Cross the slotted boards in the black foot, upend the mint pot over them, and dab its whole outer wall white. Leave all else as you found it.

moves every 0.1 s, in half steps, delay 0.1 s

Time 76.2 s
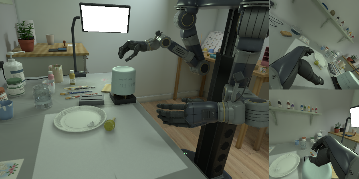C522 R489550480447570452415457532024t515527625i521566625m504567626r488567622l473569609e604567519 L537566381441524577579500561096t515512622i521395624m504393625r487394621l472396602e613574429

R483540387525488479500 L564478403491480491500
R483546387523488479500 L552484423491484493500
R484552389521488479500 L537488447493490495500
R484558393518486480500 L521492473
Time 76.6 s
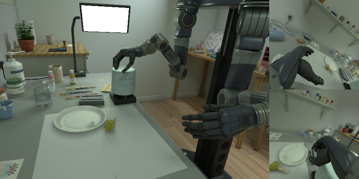C522 R485562453464586464407468516024t515527625i521566625m504567626r488567622l473569609e564575518 L550562361433534566570500571096t515512622i521395624m504393625r487394621l472396602e604575417

R485562397514486482500 L507496493498498498500
R487568403510488485500
R488576409508488487500 L501498504500500500500
R489588419507490489500
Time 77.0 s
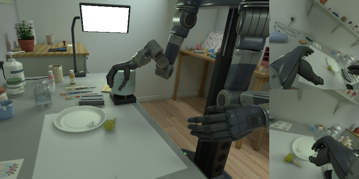C522 R482575434476592470403477506024t515527625i521566625m504567626r488567622l473569609e549573513 L551562360432535565569500572096t515512622i521395624m504393625r487394621l472396602e603575416

R493594432503492492500
R497586458501496496500
R500570484500498498500
R502540498
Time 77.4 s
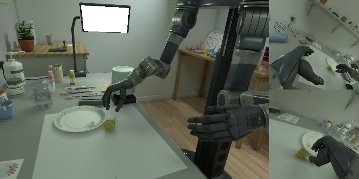C522 R481596421482595472402482501024t515527625i521566625m504567626r488567622l473569609e544570508 L550562360432535565569500572096t515512622i521395624m504393625r487394621l472396602e603575416

R502514502
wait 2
R502498502
hold
R501498504
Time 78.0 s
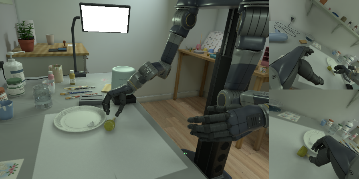C522 R481597421483594472402482501024t515527625i521566625m504567626r488567622l473569609e544571508 L550562360432535565569500572096t515512622i521395624m504393625r487394621l472396602e603575416

hold
R501498504
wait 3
R502498500
R504498499 B500500498
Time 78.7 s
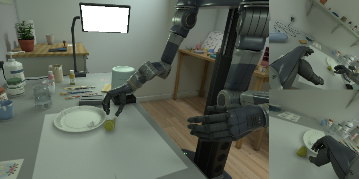C522 R481597422483594472402482501024t515527625i521566625m504567626r488567622l473569609e545571508 L550562360432535565569500572096t515512622i521395624m504393625r487394621l472396602e603575416

R506498497500498500500 B501501496
R507498495500496500500 B502502493
R511498491500496500500 L500500502 B503503491
R512500486500496500500 B503503488
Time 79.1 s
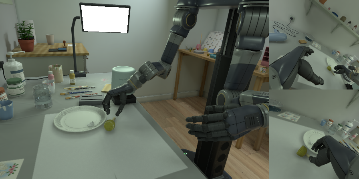C522 R481597422483594472402482500024t515527625i521566625m504567626r488567622l473569609e545571508 L548562360433535566570500571096t515512622i521395624m504393625r487394621l472396602e602575415

R516500486500494500500 B504503486
R518498486500492500500 B504503484
R520498483498492500500 B505504482
R522500481498492500500 B505505481
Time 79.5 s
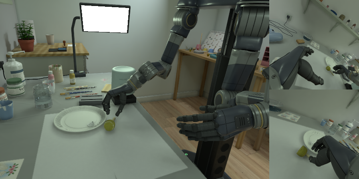C522 R481597422483594472402482500024t515527625i521566625m504567626r488567622l473569609e545571508 L542562361436535569574500568096t515512622i521395624m504393625r487394621l472396602e598575413

R523500479500492500500 B505505479
R523500477500492500500 B505505478
R525498477500492500500 B506505477
R525498479500490500500 B506506477
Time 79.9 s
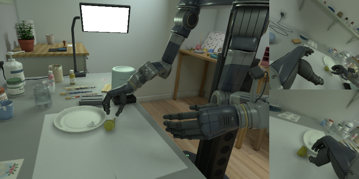C522 R481597422483594472402482500024t515527625i521566625m504567626r488567622l473569609e546570508 L535562362440535573577500564096t515512622i521395624m504393625r487394621l472396602e594575412

R523498477500490500500 B506506477
R525498477500490500500 B506505477
R525498477500492500500 B506505478
R523498479498492500500 B506505478
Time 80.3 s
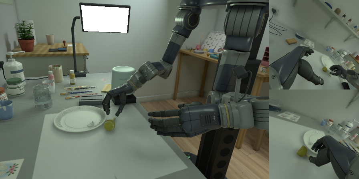C522 R481597422483594472402482500024t515527625i521566625m504567626r488567622l473569609e546570508 L526562364446535577582500558096t515512622i521395624m504393625r487394621l472396602e588575410

R522498481498492500500 B506505479
R522500481500492500500 B506505480
R520500481500492500500 B505505482
R518498484500494500500 B504504484
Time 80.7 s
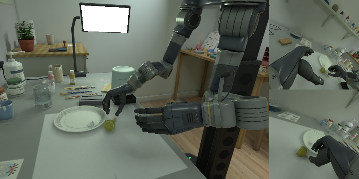C522 R481597422483594472402482501024t515527625i521566625m504567626r488567622l473569609e547570508 L517562367451535580585500553096t515512622i521395624m504393625r487394621l472396602e582575408

R517498488500494500500 B503503486
R515498490 B503503488
R513498492500496500500 B503502490
R507498493 B502502492
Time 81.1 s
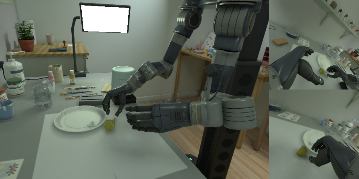C522 R481597422483594472402482501024t515527625i521566625m504567626r488567622l473569609e547570507 L511562369455535582587500548096t515512622i521395624m504393625r487394621l472396602e578575407

R506498497500498500500 B501501495
R504498499
hold
hold
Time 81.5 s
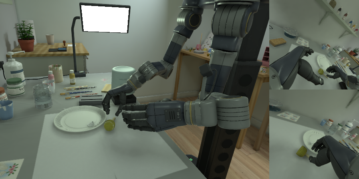C522 R481597422483594472402482501024t515527625i521566625m504567626r488567622l473569609e547570507 L509562370456535583588500547096t515512622i521395624m504393625r487394621l472396602e577575407

hold
hold
hold
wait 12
R502512502
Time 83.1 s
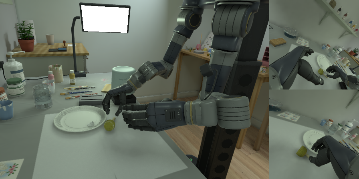C522 R481597422483594472402482501024t515527625i521566625m504567626r488567622l473569609e547570507 L509562370456535583588500547096t515512622i521395624m504393625r487394621l472396602e577575407

R504526501498500502500
R504532501
R502532502
R502530502
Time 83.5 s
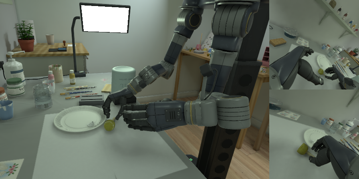C522 R481604422482594471402481501024t515527625i521566625m504567626r488567622l473569609e549571508 L509562370456535583588500547096t515512622i521395624m504393625r487394621l472396602e577575407

R502526502
R500514502
hold
hold
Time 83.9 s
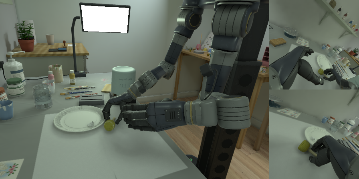C522 R481607422482594471402481501024t515527625i521566625m504567626r488567622l473569609e550571508 L509562370456535583588500547096t515512622i521395624m504393625r487394621l472396602e577575407

hold
R502498502
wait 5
Rt500506500i500495500m500494500r499495500l500495500
hold
Rt500506500i500494500m500494500r500495500l500495500
Rt500505500i500494500m500494500r500495500l500495500
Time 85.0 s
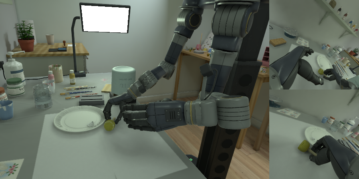C522 R481607422482594471402482501015t515532625i521562626m504562626r487562622l473565609e550571508 L509562370456535583588500547096t515512622i521395624m504393625r487394621l472396602e577575407

Rt500505500i500496500m500494500r500495500l500495500
Rt500501500i500501500m500494500r500495500l500495500
Rt500505499i500497499m500498499r500493500l500492500
Rt501513496i500492498m500497498l500494500
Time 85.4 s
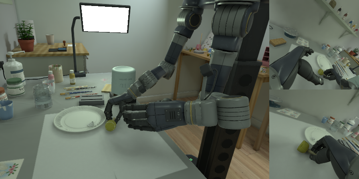C522 R481607422482594471402482501009t515534625i521559626m504556626r487555622l472557609e550571508 L509562370456535583588500547096t515512622i521395624m504393625r487394621l472396602e577575407

Rt502520492i500489496m501496497
Rt502522491i499488496m501495497r501496498
hold
Rt501520492
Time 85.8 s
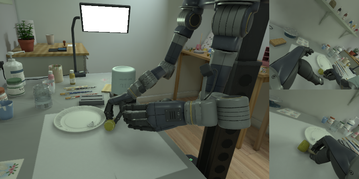C522 R481607422482594471402482501006t516536624i521559626m504556625r487553622l472553609e550571508 L509562370456535583588500547096t515512622i521395624m504393625r487394621l472396602e577575407

Ri499486495r500498499
Rt500519493
R500486502502500500500
R500462498504498499500
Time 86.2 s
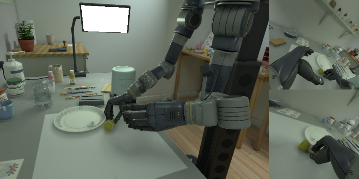C522 R481607422482594472402482501006t516536624i520559626m504556625r487553621l472553609e550571508 L509562370456535583588500547096t515512622i521395624m504393625r487394621l472396602e577575407

R494448489512490502500
R487454476527480507500
R479462466538474511500
R476468467542472513500
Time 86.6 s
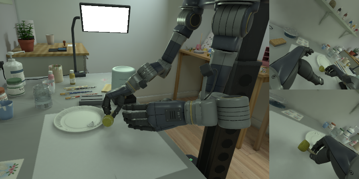C522 R479598419481597484403479488006t516536624i520559626m504556625r487552621l472553609e544568505 L509562370456535583588500547096t515512622i521395624m504393625r487394621l472396602e577575407

R474470471542470513500t499520493
R475472477542470513500
R476474483542472515500e456460469
R476478487541472517500e462462475
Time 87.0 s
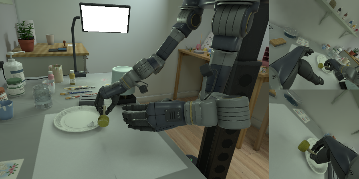C522 R472591413471595513412479457006t516536625i520559626m504556625r487553621l472553609e529557494 L509562370456535583588500547096t515512622i521395624m504393625r487394621l472396602e577575407

R477480491541472517500
R477482495541472519500
R480484499541472519500
R480486501541474519500
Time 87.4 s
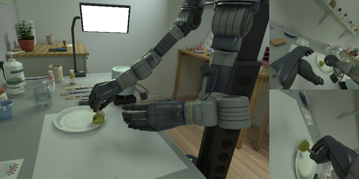C522 R466587412453582533426485434006t516536625i520559626m504556625r487553621l472553609e524551490 L509562370456535583588500547096t515512622i521395624m504393625r487394621l472396602e577575407

R480490505541474519500
R481494507541474519500
R481496511543476521500
R483500512543476521500t498520492m500496498
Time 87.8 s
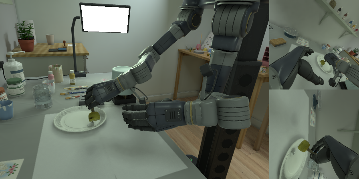C522 R460585414435561546442499419006t516536625i520559626m504556625r487553621l472553609e522548489 L509562370456535583588500547096t515512622i521395624m504393625r487394621l472396602e577575407

R487504512541476521500
R488510514541476521500
R492516513541478519500
R497522508534484516500e498496498
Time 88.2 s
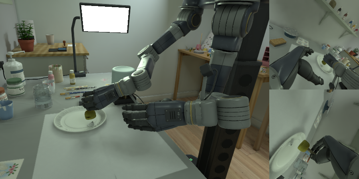C522 R457586416419534548456518412006t515536624i520559626m504556625r487553622l472553609e521548490 L509562370456535583588500547096t515512622i521395624m504393625r487394621l472396602e577575407

R501520504524488511500e499496494
R502508502511494507500
hold
hold
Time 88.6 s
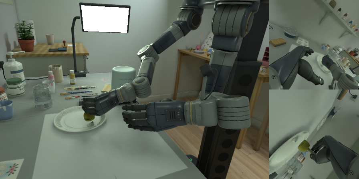C522 R457588416415524547459526412006t515536624i520559626m504556625r487553622l472553609e521547489 L509562370456535583588500547096t515512622i521395624m504393625r487394621l472396602e577575407

hold
hold
hold
R501500504
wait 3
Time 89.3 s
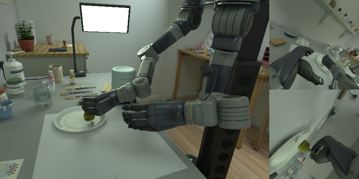C522 R456589416415525547459525412006t515536624i520559626m504556625r487553622l472553609e521547489 L509562370456535583588500547096t515512622i521395624m504393625r487394621l472396602e577575407

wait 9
Rt498519493m500496499r501497499
Ri500485494
hold
hold
Ri500487495
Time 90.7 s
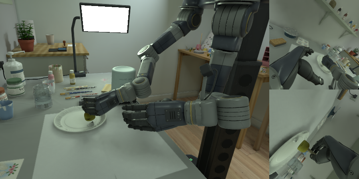C522 R456589416415525547459525412006t515536625i521558626m504556626r487554622l472553609e521547489 L509562370456535583588500547096t515512622i521395624m504393625r487394621l472396602e577575407

hold
R500502502501500496500
R500508500503500490500
R500516498501500492500
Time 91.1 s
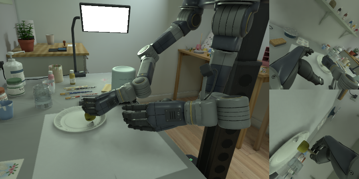C522 R456589416416526547460527413006t515535625i522558626m504556626r487554622l472553609e521547489 L509562370456535583588500547096t515512622i521395624m504393625r487394621l472396602e577575407

R502524500499500496500
R502526502
R502522502
R502514502
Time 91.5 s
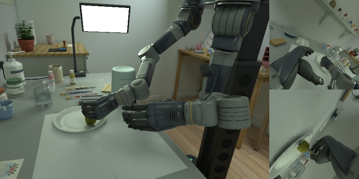C522 R456595416417529547460529413006t515535625i522558626m504556626r487554622l472553609e523548487 L509562370456535583588500547096t515512622i521395624m504393625r487394621l472396602e577575407

hold
R501502504
Rt500520492i499488495m500497498r501495498
hold
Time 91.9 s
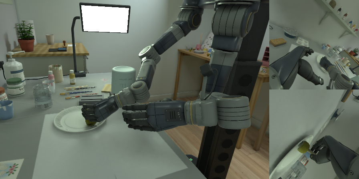C522 R456596416417529547460529413006t514535625i522557625m504556626r487554622l472553609e523548487 L509562370456535583588500547096t515512622i521395624m504393625r487394621l472396602e577575407

hold
hold
Rt501521492i499490496m500497499
hold
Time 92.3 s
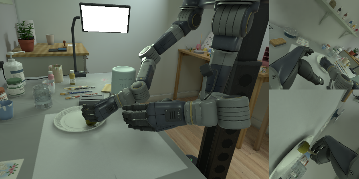C522 R456596416417529547461529413007t514535625i522557625m504556625r488554622l472553609e523548487 L509562370456535583588500547096t515512622i521395624m504393625r487394621l472396602e577575407

hold
hold
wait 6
Rt502520493r501494497
hold
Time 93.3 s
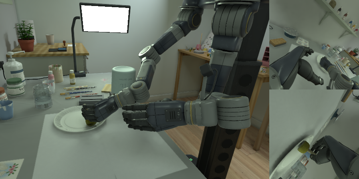C522 R456596416417529547461529413007t514535625i522557625m503556626r488554622l472553609e523548487 L509562370456535583588500547096t515512622i521395624m504393625r487394621l472396602e577575407

hold
Rt501521492r500496498
hold
hold
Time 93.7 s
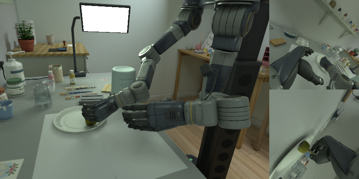C522 R456596416417529547461529413007t515535625i522557625m503556625r487554622l472553609e523548487 L509562370456535583588500547096t515512622i521395624m504393625r487394621l472396602e577575407

hold
hold
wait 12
R502496502
R502480502
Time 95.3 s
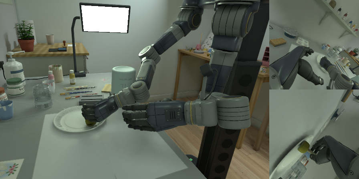C522 R456596416417529547461529413006t515535625i522557625m503556625r487554622l472553609e523548487 L509562370456535583588500547096t515512622i521395624m504393625r487394621l472396602e577575407

R504464503502498500500
R517458508510486499500
R532462516520472495500t502520492i498488495
R548472526528462494500e481504571
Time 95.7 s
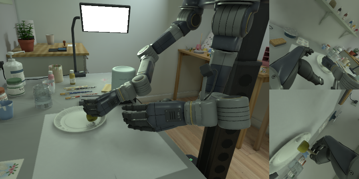C522 R460588417412527540471536411006t515535624i521558625m503556625r487554621l472553609e520549495 L509562370456534583588500547096t515512622i521395624m504393625r487394621l472396602e577575407

R556480529533458494500
R561488532535456491500
R561490532535454491500
R559490533535454493500
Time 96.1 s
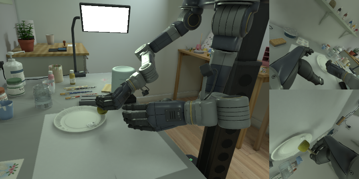C522 R472585423404525515502558419006t516536624i520558625m503556625r487553621l472553609e517548511 L509562370456534583588500547096t515512622i521395624m504393625r487394621l472396602e577575407

R559488535535454493500
R559488537535454493500e474458550
R557488537535454493500
R555488537537454493500
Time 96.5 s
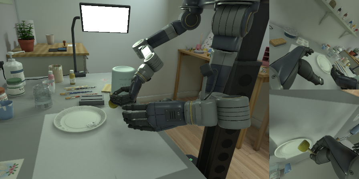C522 R483583428404528492527574439006t516536624i520558625m503556625r487553621l472553609e514543520 L509562370456535583588500547096t515512622i521395624m504393625r487394621l472396602e577575407

R555490537537456493500t500519493i500486495m501497499
R555488537535456493500
R554488539535456493500
R554486541538454495500
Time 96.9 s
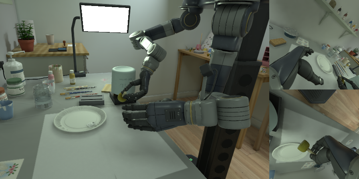C522 R495581435413538469546585473006t516536624i521558625m504556626r487553621l472553609e508532527 L509562370456535583588500547096t515512622i521395624m504393625r487394621l472396602e577575407

R552486542538454495500
R550486542537456493500
R550486542537456493500
R548486544538456495500
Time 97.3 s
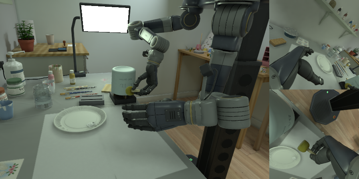C522 R508578445431554452552583519006t516535624i521558625m504556626r487553621l472553609e503515530 L509562370456535583588500547096t515512622i521395624m504393625r487394621l472396602e577575407

R548484546538456495500
R544484547537456493500
R543482549537454493500
R539482553538456495500
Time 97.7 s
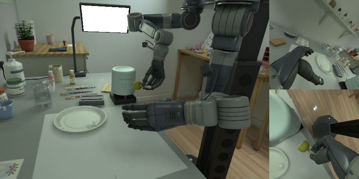C522 R519575455451571449542570557006t516535624i521558625m504556626r487553621l472553609e502504528 L509562370456535583588500547096t515512622i521395624m504393625r487394621l472396602e577575407

R536482556538456495500
R530482559537456493500
R524482563537456493500
R517480566538456495500e502454498
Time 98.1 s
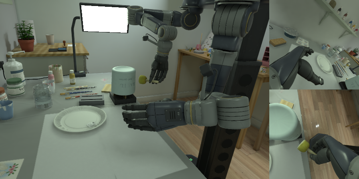C522 R526572469470586458520549585006t516535624i521558625m504556626r487553621l472553609e501496527 L509562370456535583588500547096t515512622i521395624m504393625r487394621l472396602e577575407

R511480565536458495500
R507484558532464496500
R504488548526472495500
R502492528516484498500
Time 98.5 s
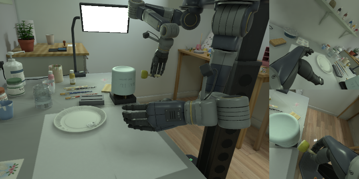C522 R528569482484595473496527596006t516535624i521558625m504556626r487553621l472553609e502488528 L509562370456535583588500547096t515512622i521395624m504393625r487394621l472396602e577575407

R501498510506494499500
hold
hold
hold
